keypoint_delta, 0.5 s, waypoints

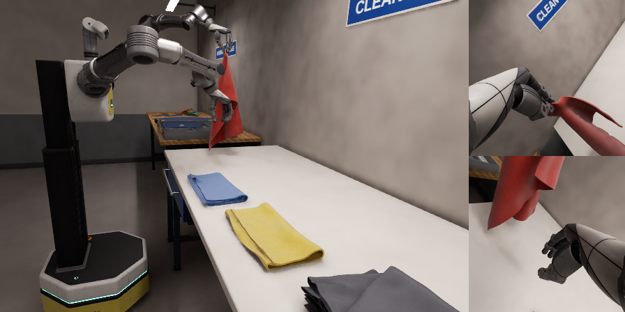R -66 164 1360, -1 100 0, 77 1 64, 32, tips 15 26 134, 25 75 135, 6 74 135, -11 75 132. L -49 -176 1609, 25 96 9, -96 24 11, 0, tips 17 -41 134, 25 -56 136, 5 -53 136, -11 -51 131. Base. Camera 1227, 1 24 97, 100 -3 0

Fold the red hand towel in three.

R500500500497499497504499503t500500500i500500500m500500500r500500500 L500500500500499500500500500t504470486i496520492m501511494r500499500
